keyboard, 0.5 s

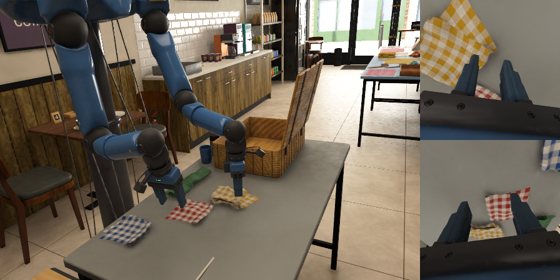R -154 508 868, 13 97 23, -91 2 42, 61. L 58 575 1026, 0 100 -1, 0 -1 -100, 35. Base. Camera 1451, -3 34 94, 100 7 0

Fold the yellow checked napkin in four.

L> d3 f2 s1 e13
